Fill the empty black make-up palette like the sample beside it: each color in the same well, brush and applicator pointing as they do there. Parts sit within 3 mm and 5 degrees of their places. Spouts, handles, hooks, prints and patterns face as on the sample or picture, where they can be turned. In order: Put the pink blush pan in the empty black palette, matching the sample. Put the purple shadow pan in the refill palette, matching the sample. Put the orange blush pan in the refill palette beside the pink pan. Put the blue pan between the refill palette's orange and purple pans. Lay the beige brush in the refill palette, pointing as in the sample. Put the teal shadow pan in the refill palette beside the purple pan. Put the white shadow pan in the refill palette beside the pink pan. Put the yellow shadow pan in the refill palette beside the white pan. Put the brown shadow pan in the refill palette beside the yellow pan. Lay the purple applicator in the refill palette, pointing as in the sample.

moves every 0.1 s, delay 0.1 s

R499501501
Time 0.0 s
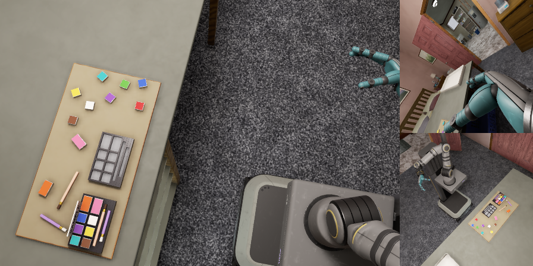C576 R582692335400500509508536593080t513490603i518589604m503590605e597678233

Rm500499500
Ri498500500m500484499
Ri496500500m500463488
Ri496500500m501452468
Ri497500500m502463463
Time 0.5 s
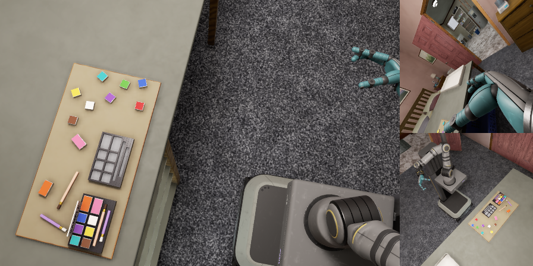C576 R582692335400500509508536593074t513490603i515589604m503563600e597678233

Rm502483472
hold
Rm500498494
Rm500500496
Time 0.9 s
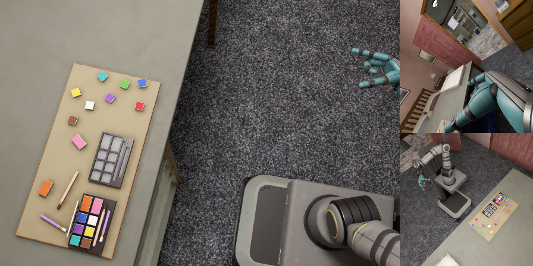C576 R582692335400500509508536593060t513490603i513589604m505537566e597678233

R499502500
R499503500e500495500
Rm500500499e500489501
R499502501e501482502
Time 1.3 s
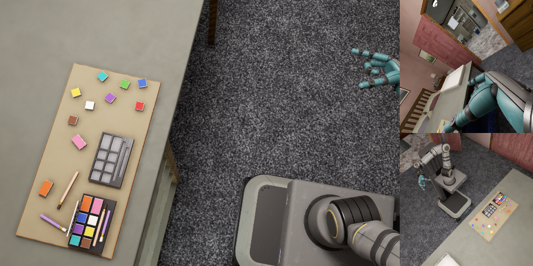C576 R582692335400500508508536593061t513489603i513589604m505537563e597678233

Re501478503
Re501475504
Re501475505
Re501477505
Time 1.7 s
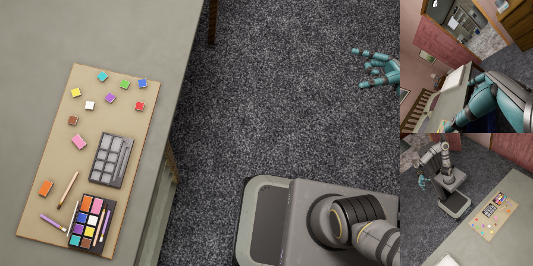C576 R582692335400500508508535593061t513489603i513589604m505537562e598671234

R499501501e501481504
Re501487502
hold
hold
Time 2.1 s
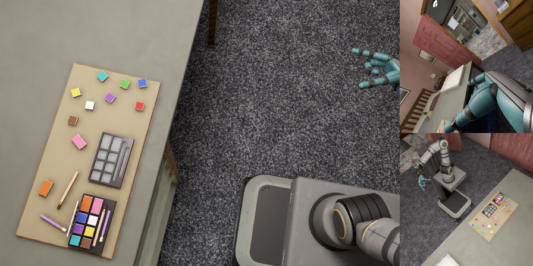C576 R582692335400500508508535593061t513489603i513589604m505537562e598664236

hold
hold
B502502500
B508509499
B517519497
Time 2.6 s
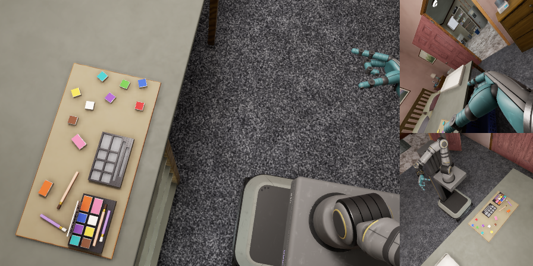C576 R582692335400500508508536593061t513489603i513589604m505537562e598664236

B526528496
B534536495
B539542494
B543546493
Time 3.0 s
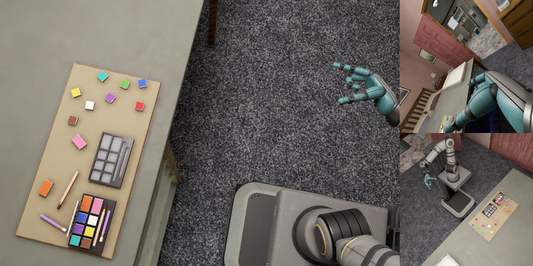C576 R569692325400500510509536593061t513489603i513589604m505537562e586664227

B545548493
B544548494
B541545494
B536539494
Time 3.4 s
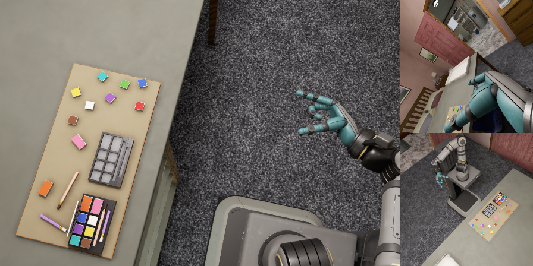C576 R548692309401500512511536593061t513489603i513589604m505537562e564664212

B530532495
B522524497
B513514498
hold
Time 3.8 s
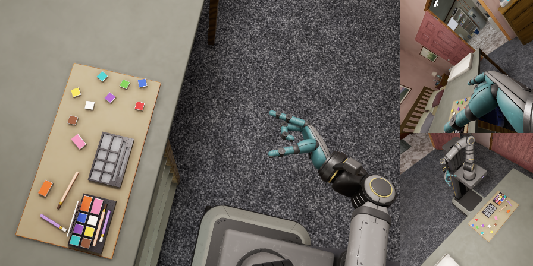C576 R535692299401500513512535593061t513489603i513589604m505537562e548664201

hold
hold
hold
hold
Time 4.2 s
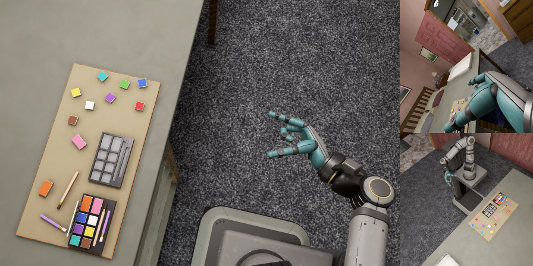C576 R535692300401500513512536593061t513489603i513589604m505537562e547664200

hold
hold
R492504502500498499500t500504501i500496501
R484506503501496497500t500510501i500491501
R468512505502491494500t500511501
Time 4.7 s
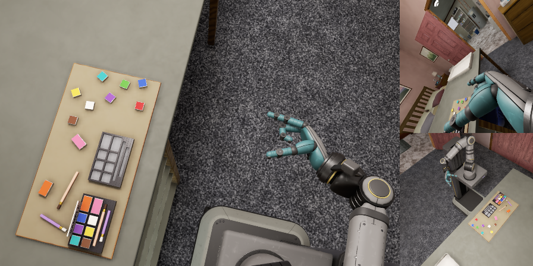C576 R534692300401501512511535593055t513493604i513584605m505537562e547664200

R453517506504487491500t500506500i500494500
R441522508505484489500t500505500i500496500
R434525509506483488500t500504501i500494501
R432527509506482488500t500502500i500498500
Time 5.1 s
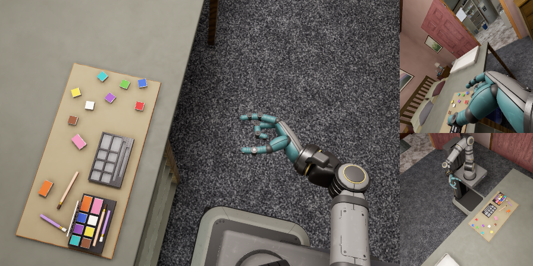C576 R518698301401511497500530595042t513502605i513577605m505537562e548662206

R431529508507482488500
R430530508507482488500
R430531508508483489500
R430531508508483489500
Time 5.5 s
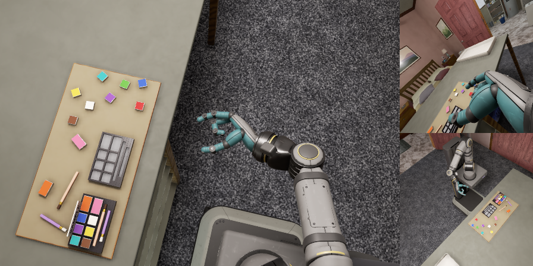C576 R499706303405523480486525596041t513502604i513576605m505537562e547660214

R431532508509483489500
R431532508509484489500
R431533507510484490500
R431534507510485491500
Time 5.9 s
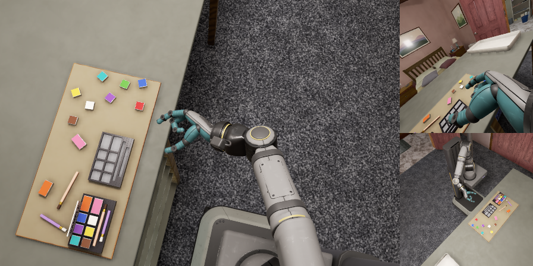C576 R478716305413536466471518594042t513502604i513576605m505537562e540659228

R432535507510485491500
R432535507511485491500
R432535507511485492500
R433536507511485492500
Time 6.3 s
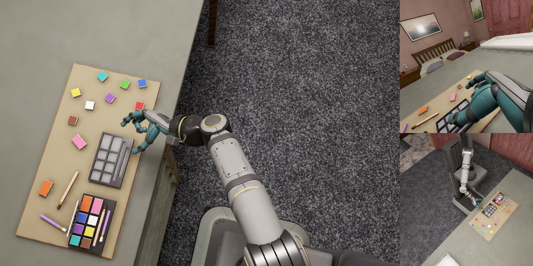C576 R454728307426550456455511589042t513502604i513576605m505537562e525663243

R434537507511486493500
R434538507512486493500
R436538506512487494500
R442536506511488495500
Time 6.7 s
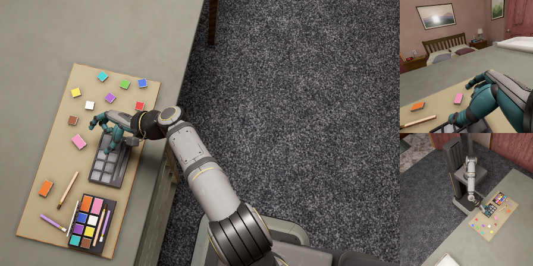C576 R437738309436560452443506582042t513502604i513576605m505537562e515669251

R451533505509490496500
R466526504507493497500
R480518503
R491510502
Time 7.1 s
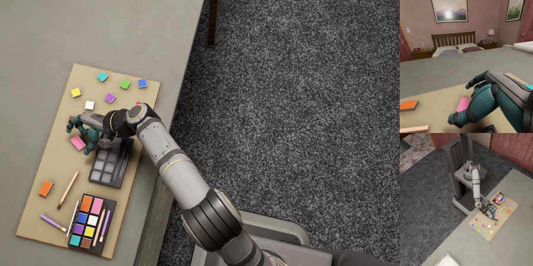C576 R422748310445568451434501576042t513502604i513576605m505537562e504679258

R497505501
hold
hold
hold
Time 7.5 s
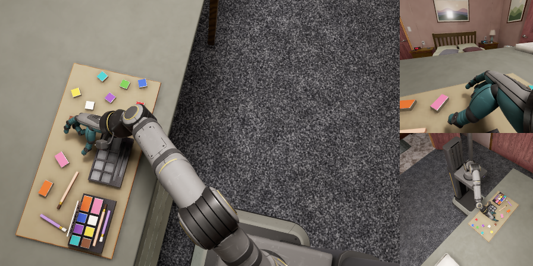C576 R421750310445568452434500575042t513502604i513576605m505537562e503681259

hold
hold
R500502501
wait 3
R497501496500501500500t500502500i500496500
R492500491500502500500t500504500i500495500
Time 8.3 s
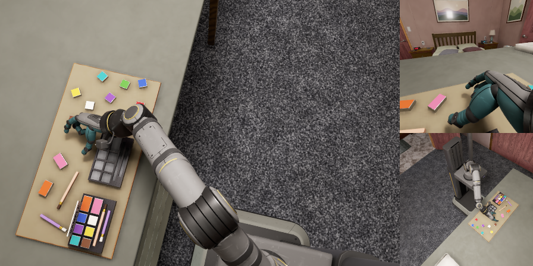C576 R421750311445568452434500575042t513502604i513576605m505537562e503682259

R483501481500505500500t500504500
R476502473500507500500t500502500i500497500
R474506469500507500500t500506500i500493500m500500498
R477509472500507500500t499500500i500499500m500499500
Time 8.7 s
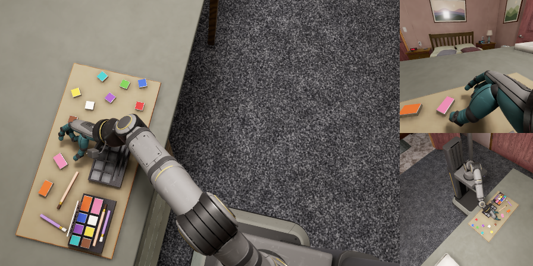C576 R415750305443568455438500579035t513506604i513571605m505537562e502680256

R484510480t500501500m500500501
R491509488i499503500m500500501
R496507495
hold
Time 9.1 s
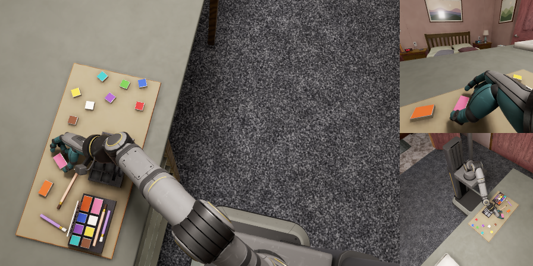C576 R410752299440568458442500582033t513508604i513571605m505536563e501679253

hold
hold
hold
R500507501t500505500i500495500
R500513501
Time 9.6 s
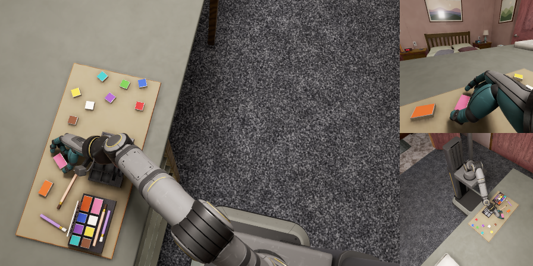C576 R410753299440568458442500582033t513508604i512571605m505537562e500680253

R500513501t500505500i500495500
Rt499504500i500495500
Rt499504500i500495500
Rt500504500i500495500
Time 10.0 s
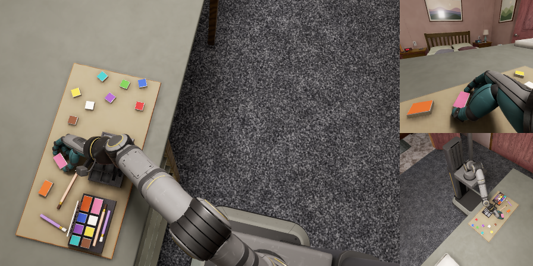C576 R410756299440568458442500582024t513513605i512564605m505537562e499681254

Rt500504500i500495500
Rt500502500i500497500
R500498500t501506499i501494499m500500497
R501494500501501499500
R505488501501503498500t500507499i501493499
R510484502502507497500t500507499m500500497
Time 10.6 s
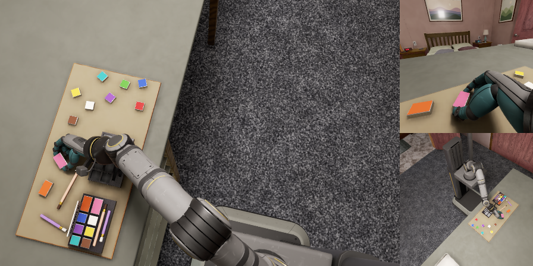C576 R410755299440568458442500582022t513515605i513562605m505537560e499681254

R517484504504512494500
R524487505505517492500m500500497
R531490507505521490500
R534492507504523490500
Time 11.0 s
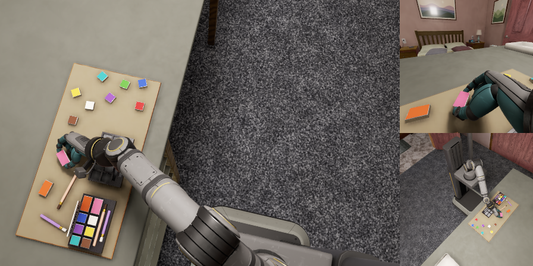C576 R414750300440573467451500587021t513515604i513562605m505537557e503675249

R537495508503524491500m500501498
R538498508502525493500
R539502508501526495500
R539504508500527497500
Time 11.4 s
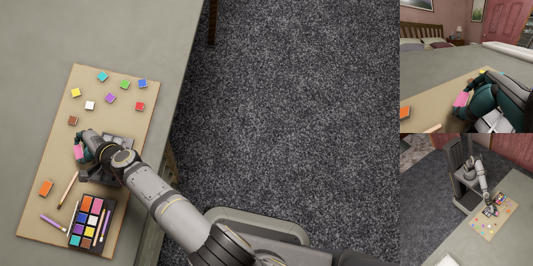C576 R425748304441579485475500597022t513515604i513562605m505537555e508669241

R539505509500527500500
R538505509501527502500
R534506509501524504500
R528507508502520504500
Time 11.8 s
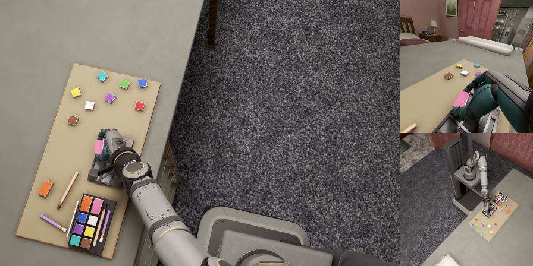C576 R438750307440580501504501600022t513515604i513562605m505538555e503669228

R520507506502514504500
R512507504
R505505502501504501500
hold
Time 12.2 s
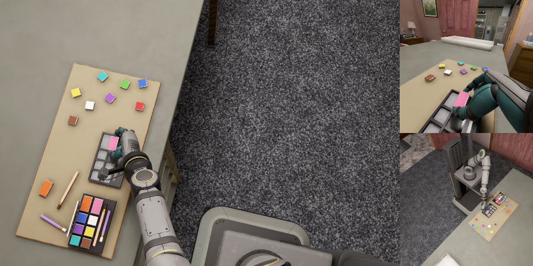C576 R445751309438578514522500598022t513515604i513562605m505538555e497673218

R500502501500501500500
hold
hold
R500503501500501500500
R500505502500502501500
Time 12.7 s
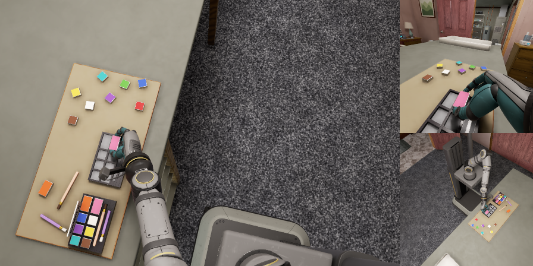C576 R446752309438577515523500597022t513515604i513562605m505538555e497674217

R500507502
R499507501e493507495
R499506501
hold
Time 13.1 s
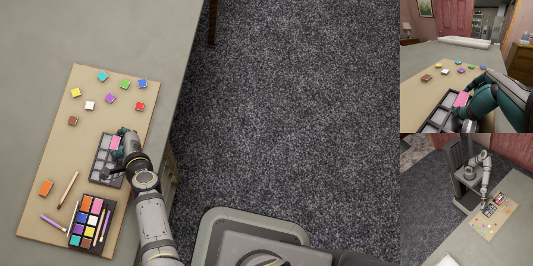C576 R446753310438577516525500597022t513515604i513562605m505538555e495676216

hold
hold
R500501500
hold
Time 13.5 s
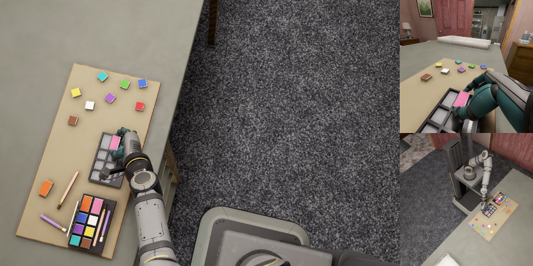C576 R445754310438577516525500597022t513515604i513562605m505538555e494677216

hold
R500501500500500499500t501505499i501495499
Rt500502500i500498500
Rt500499500i500501500
R500500501t500499500i500501500
R500497501t500498500i500502500
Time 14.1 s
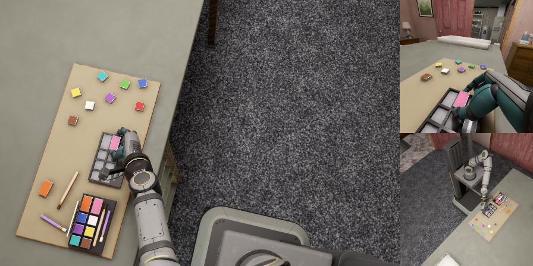C576 R445754309439577516525500597023t513514604i513563606m505538555e494677216

R500493502t500497500i500502500
R499488508500503501500t500495500i500505500m500500501
R497485517500507502500t500497500m500499504
R494487532501512503500m500500505
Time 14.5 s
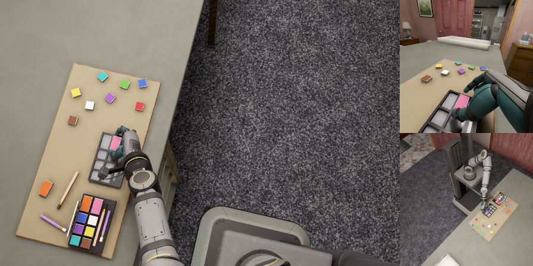C576 R445752310439577516525500597027t512511604i513566605m505538555e496675217

R492492544502517505500m500500505
R490499555503521506500m500500504
R489506559503523507500
R490512555503521507500
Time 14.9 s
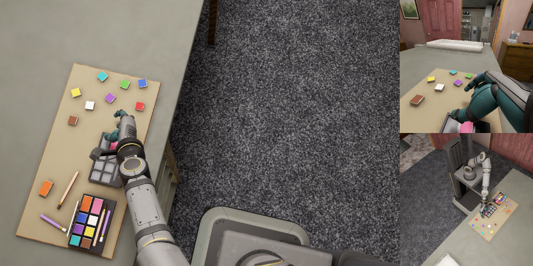C576 R443748322439574527540500591030t512510604i513569605m505537561e494676224

R492516547503518506500e479530531
R495516532503513504500e485524522
R497513519e490516514
R499508509
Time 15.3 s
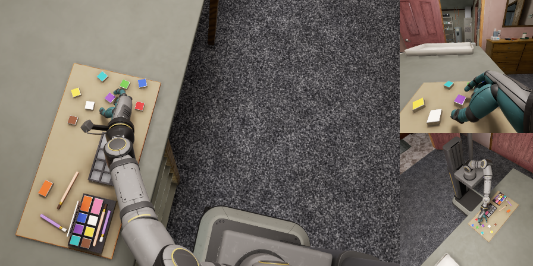C576 R441751338442569542559500581030t512510604i513569605m505537562e486685235

hold
hold
hold
hold
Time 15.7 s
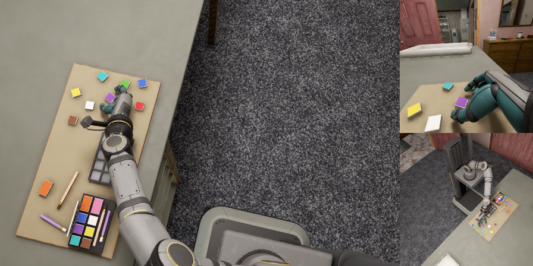C576 R440753341442568545561500579030t512510604i513569605m505537562e485688236

R499507501t500503500i500497500
R499513502t500505500i500495500
R499513502t500505500
Rt500505500i500495500
Rt500504500i500495500
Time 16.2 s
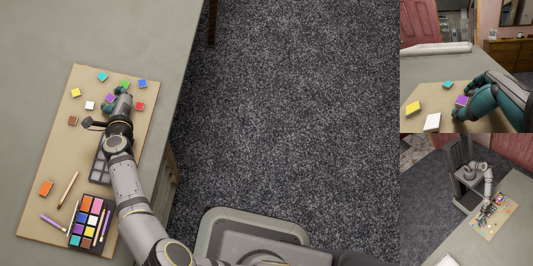C576 R440755341442568545561500579025t512513605i513565605m505537562e484690236

Rt500504500i500495500
Rt500504500i500494500
Rt500504500i500494500
Rt500504500i500494500
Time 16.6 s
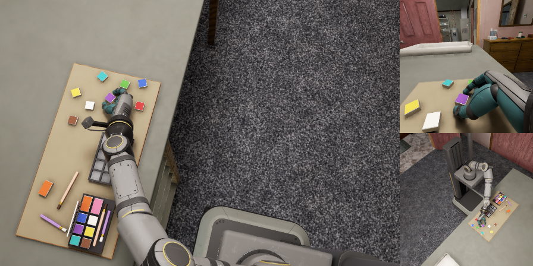C576 R440756341442568545561500579017t513518605i513559606m505537562e483690236

Rt500504500i500494500
Rt500505500i500494500
Rt500501499i500498499
R500498500t500505499i501494498m500500499
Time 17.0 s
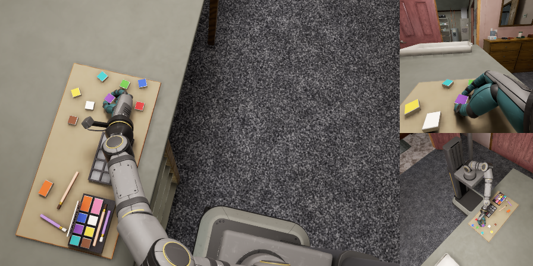C576 R440756341442568545561500579011t513521605i513553606m505537562e483690236

R500494498t500506498i501493497m500500497
R500487492499498500500t501508498i501493498
R499482482499495499500i501494499m500500497
R497481466498491498500t501507499m500500497
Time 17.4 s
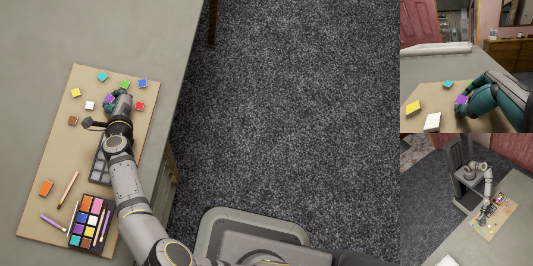C576 R440754340442569544561500580011t513521604i513552605m505537560e484689236

R495483451498487496500
R493488440497484495500
R493493434497482495500i501493498m500500498
R493499431497481495500e524479460
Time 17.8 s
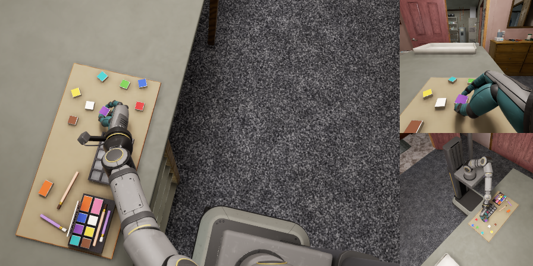C576 R439748327440571536551500586011t513522604i513553606m505537557e490680228

R493505431497481495500
R493509437498483495500
R494512448498486495500
R496512464499490497500
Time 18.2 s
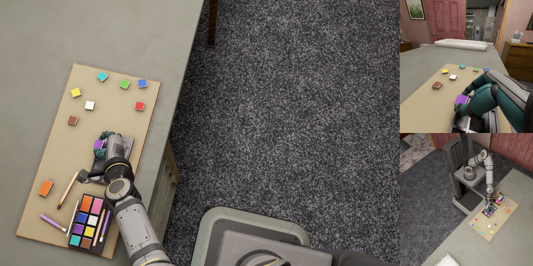C576 R436748305438575521532500595011t513521605i513552606m506537555e496675215

R498511479499494498500
hold
R500505497
hold
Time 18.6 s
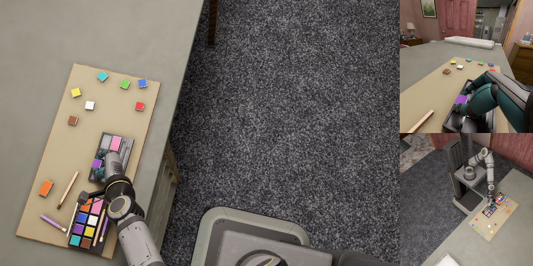C576 R435752296438577515524500597011t513521605i513552606m506537555e498675210

hold
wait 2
R500502501500501499500
R500503502500502499500
R500504502
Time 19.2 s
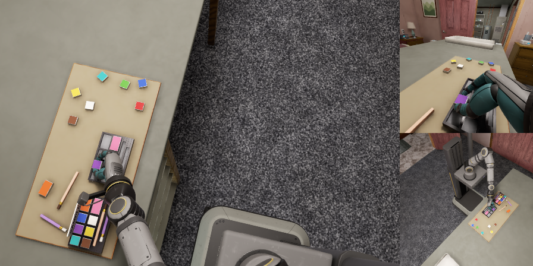C576 R435752296439578515524500597011t513521605i513552606m506537555e498675210

R500504502
R500505502
R499506501
hold
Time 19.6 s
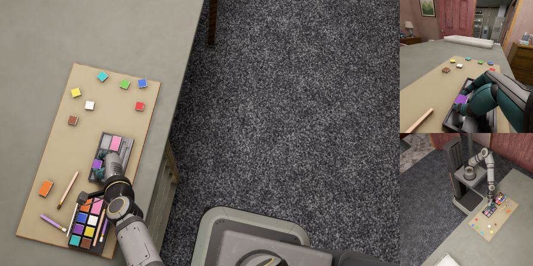C576 R435753296439578516525500597011t513521605i513552606m506537555e497675210

hold
hold
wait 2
R500502501500500499500t500503499i500497499
R500501501t500499500i500499500
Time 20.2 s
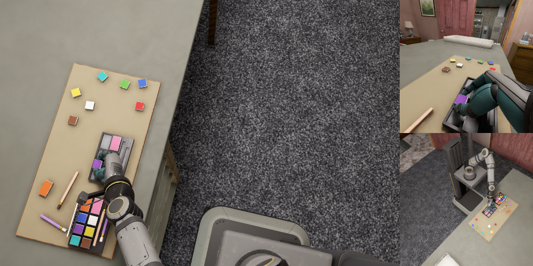C576 R435753296440578516525500597011t513521605i513553606m506537555e496676210

Ri500501500
R500499500t500499500i500502500
R499496500t500498500i500503500
R498492500t500497500i500503500
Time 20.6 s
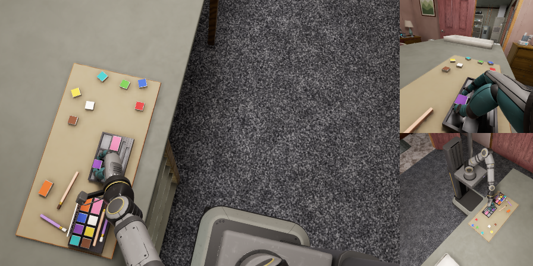C576 R435753296440578516525499597013t513520605i513554606m506537555e497675210

R491488496500501501500t500492500i500510500m500500502
R482485492500503502500t500488500i500514500
R466488483501506504500t500489500i499514500m500500505
R453492477502508506500t500494500m500500505
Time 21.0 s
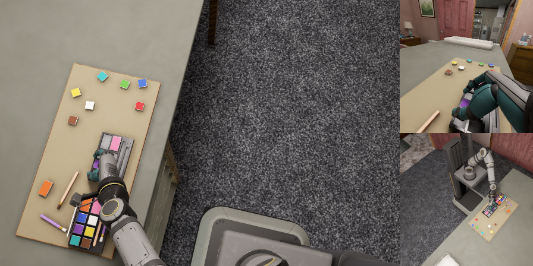C576 R432749295439578517527500596027t512511605i513565606m506537557e499673212

R441500471502509507500e476523488
R437507468503510508500e469531486
R441514470502509508500m500500501e469534489
R451517474502508507500e473531496
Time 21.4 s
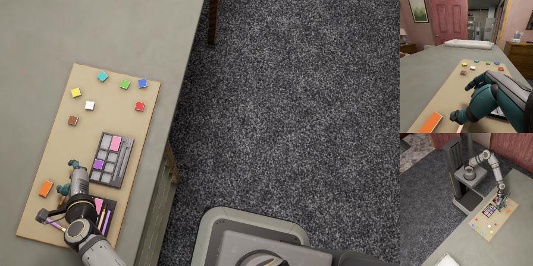C576 R414748286436572526537499593034t512507605i512571606m506537561e494678210

R466517482501505505500e481524500
R480513490501503503500e488515501
R490509495
hold
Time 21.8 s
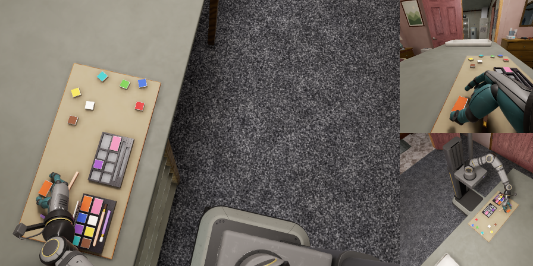C576 R403752281434569531542500591034t512507605i512571606m506537562e486687209

R499503500
hold
hold
R500507501t500504500i500498500
R500512501
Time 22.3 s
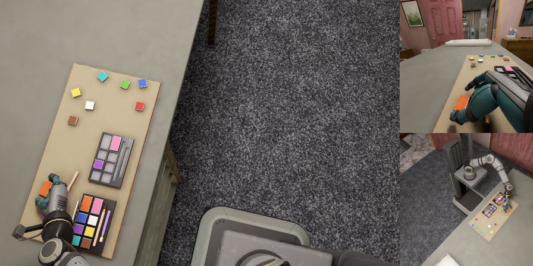C576 R402753280434568531542500591034t512507605i512571606m505537562e485688209

R500512501t500504500
Rt500504500i500497500
R500504501500501500500t500504500i500496500
Rt500504500
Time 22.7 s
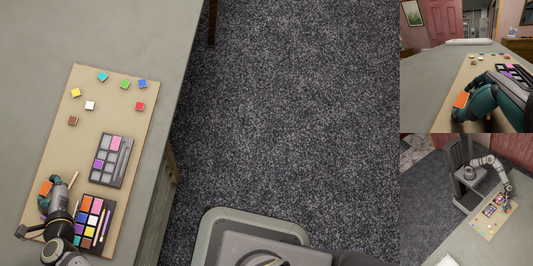C576 R402756280434568531542500591028t513512605i512569606m506537562e485689209

Rt500504500i500495500
Rt500504500i500493500
Rt500504500
Rt500501499i500497499
